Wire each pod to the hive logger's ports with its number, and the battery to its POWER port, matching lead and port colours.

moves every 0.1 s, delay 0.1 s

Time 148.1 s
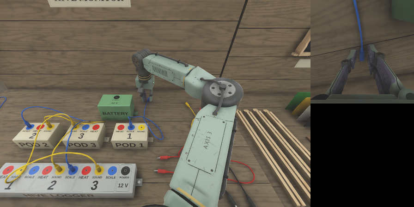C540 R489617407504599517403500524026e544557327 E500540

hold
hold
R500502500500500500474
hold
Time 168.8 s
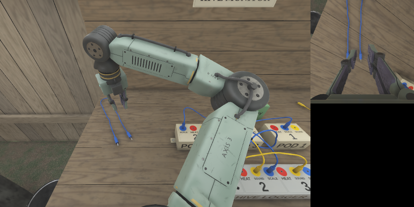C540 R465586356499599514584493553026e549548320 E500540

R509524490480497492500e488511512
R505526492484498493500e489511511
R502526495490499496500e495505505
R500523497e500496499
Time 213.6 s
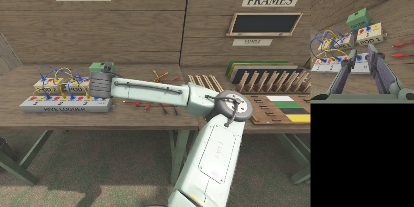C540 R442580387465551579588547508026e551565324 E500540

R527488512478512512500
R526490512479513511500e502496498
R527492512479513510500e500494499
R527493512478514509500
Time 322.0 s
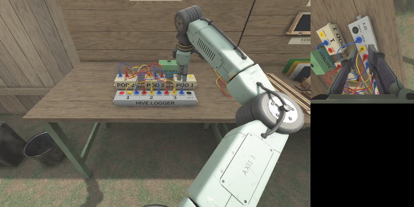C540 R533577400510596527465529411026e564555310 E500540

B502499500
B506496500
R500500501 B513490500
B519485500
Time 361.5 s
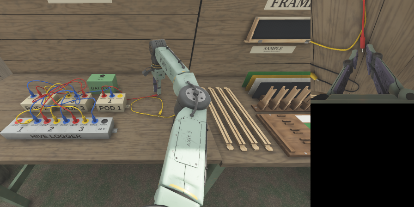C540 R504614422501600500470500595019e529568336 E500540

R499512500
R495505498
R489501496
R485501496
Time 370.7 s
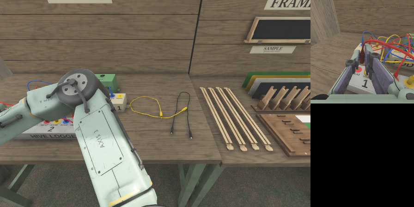C540 R354586347466517592594501534011e456549324 E500540

R483525519e488517498
R489515522
R495506515
hold
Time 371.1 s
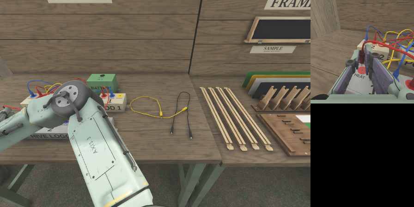C540 R347595354466517592594500535011e450556323 E500540

hold
hold
hold
R499506500500500499500
R499512500501500498500
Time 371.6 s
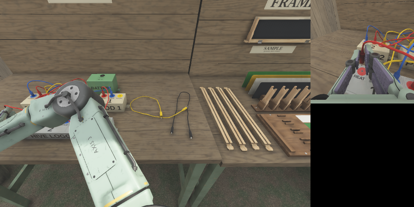C540 R347596355465517592594500535011e451557323 E500540

R499514500501500498500
R500512501
R500510501
R500508500
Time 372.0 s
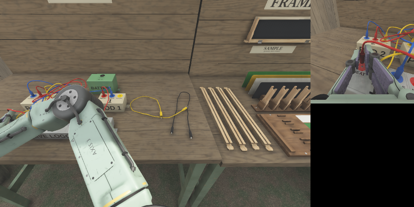C540 R347601355466517592594498535011e449559323 E500540

R500505500
hold
hold
hold
R499506500498500499500
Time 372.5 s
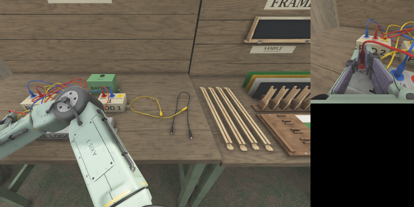C540 R347603355466517592594498535011e449561323 E500540

R499510500
R499514500497499499500
R499517500496499499500
R499516500496500499500
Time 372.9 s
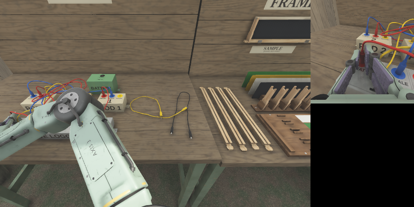C540 R347605355466518592594498535011e449562324 E500540

R499513500
R499507500499500499500e500497499
R500500500501499500500
R500499500
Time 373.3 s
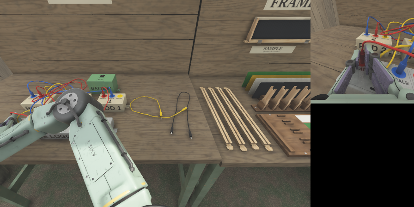C540 R347605355466517592594498535011e448562323 E500540

hold
hold
hold
R499499500501500500515
hold
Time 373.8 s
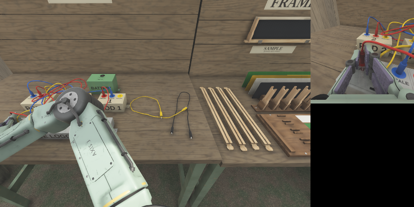C540 R347605355465517592593498536011e449561323 E500540

hold
hold
hold
hold
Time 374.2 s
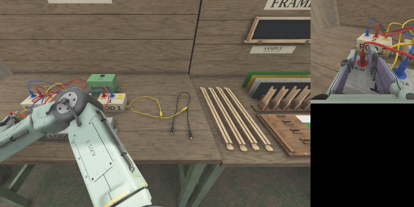C540 R347605355465517592593498535026e449561323 E500540

R505494489
R512487479
R523476473499501503500
R535468474498502506500
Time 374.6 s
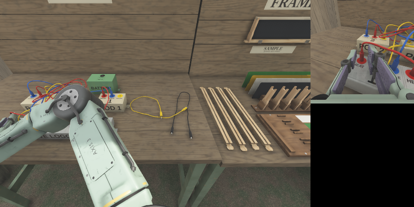C540 R351601349465517592593498536026e450559323 E500540

R544466485497502507500e533472510
R551468496497502508500
R554474506497502508500
R557478511497502508500e557497520
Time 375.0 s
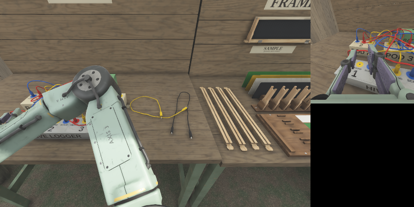C540 R370587343465517592594510534026e463549328 E500540

R558482514497502507500e561503519
R559485517498503507500e562498512
R557488520498502507500
R556491525498502506500
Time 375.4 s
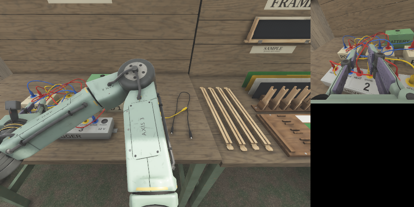C540 R394580349465517592593521531026e489547335 E500540

R550493534496502505500e570519503
R544495541493502504500e568525499
R547497541489501502500
R552497533486501500500
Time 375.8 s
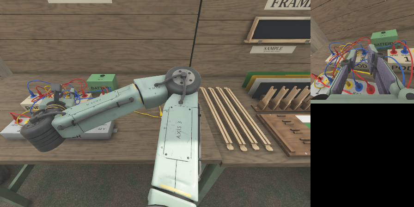C540 R415577364466523591592530527026e519552335 E500540

R556498522484501498500
R559500516484500497500
R561501507484500496500
R560502499484500495500
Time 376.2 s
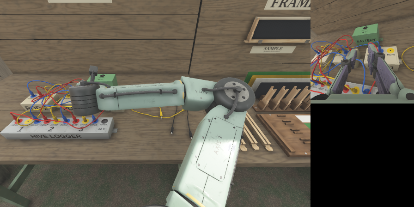C540 R440577374467544583593532519026e547555324 E500540

R559503494483499494500
R558505493481499493500
R559508502478499492500
R557510513476499491500
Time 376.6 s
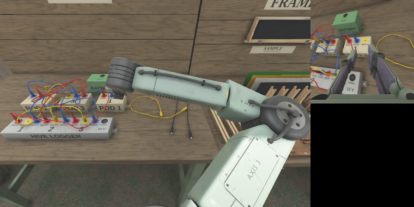C540 R465578371471567568595528513026e567556308 E500540

R554512518474499490500e503497495
R550514517473499490500e494491504
R546516516473499489500
R542519514473498489500e482491518
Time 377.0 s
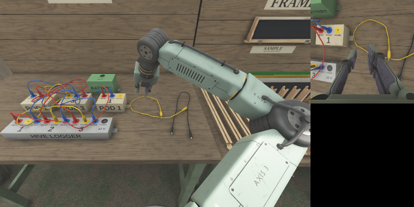C540 R488584379481591537598518506026e570556304 E500540

R536522513474498490500e478490521
R531522512474499490500e473492525
R523522509477499490500e471498528
R516523507480499491500e472504526
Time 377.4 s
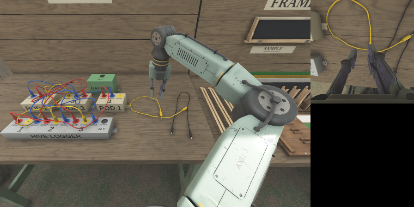C540 R503592384493600499600507504026e561553312 E500540

R509524505488500494500e482508518
R505523503494500496500e493509508
R503514501
R501505500
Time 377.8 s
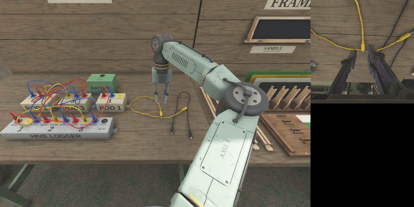C540 R507602385500598482600500504026e554556320 E500540

hold
hold
R500516497
R500531495
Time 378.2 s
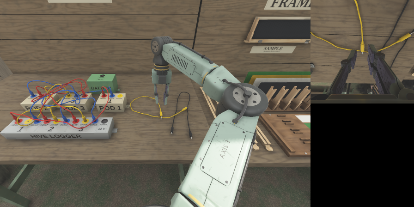C540 R507603385501599483600500504026e554556320 E500540

R501535496e508516498
R501528498e505512499
R500519499e503509500
R500514499e502507500
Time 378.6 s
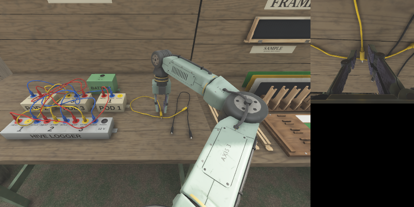C540 R507616384501598483600500504026e557563319 E500540

R500507500
hold
hold
R500502500500500500474
hold
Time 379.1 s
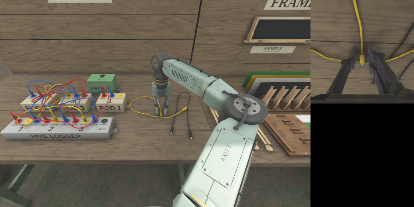C540 R507618384501599483600500504026e557564320 E500540

hold
R498501500499499501500
hold
R499501500
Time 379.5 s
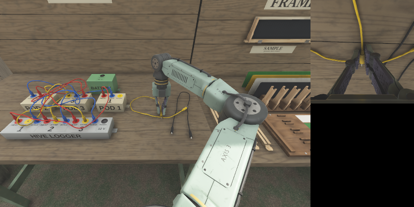C540 R508618384501599483600499504012e557564320 E500540

hold
hold
hold
hold
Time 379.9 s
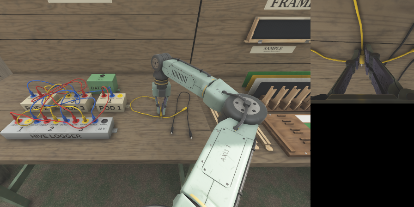C540 R507618384501598483600500504011e557564320 E500540

R499488500
R498472501501500501500
R496454502505500501500e498476496
R493443502510501501500e501469490
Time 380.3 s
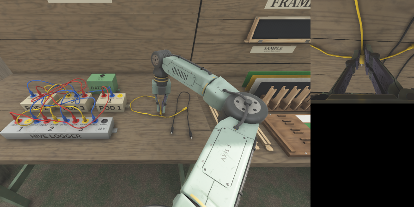C540 R507613384500599483600500505011e557562319 E500540

R489439503517501503500e507469483
R485441504523501504500e512474478
R480448504526500505500e514480477
R475453505528500505500e514485478
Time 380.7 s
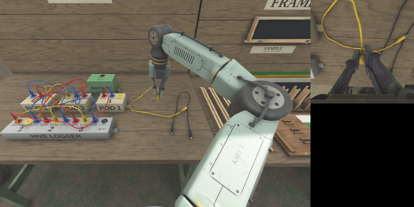C540 R502588385497600507600503504011e559550313 E500540

R473460505529500505500
R472467505529499505500e512508491
R471473504528499505500e511513495
R471478503528499504500
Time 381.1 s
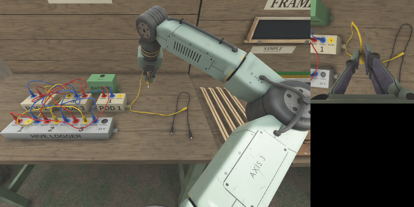C540 R491570387490587548600507507011e565547306 E500540

R470483501529499503500
R470489499528498503500
R471494499526498503500
R474498498524499503500
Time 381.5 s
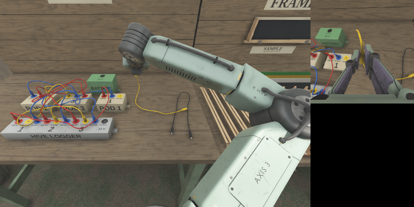C540 R478563388486560579599509512011e567549304 E500540

R476502498523499502500
R477506500520499501500
R473513505518499500500
R470521510515500499500
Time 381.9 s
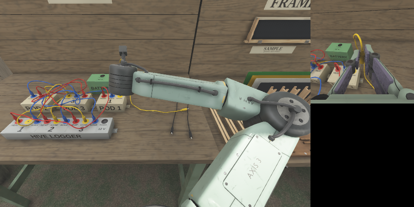C540 R468563387483531594598507516011e566554308 E500540

R470536508509500497500
R476548504504499496500
R486549505
R494541510
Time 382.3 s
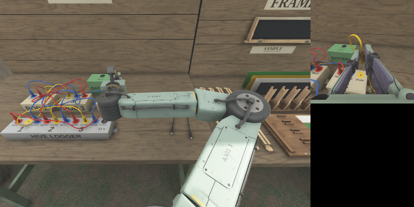C540 R456578390483517597598501517011e556562320 E500540

R497529517499500499500
R497515521
R498506515
R499502505
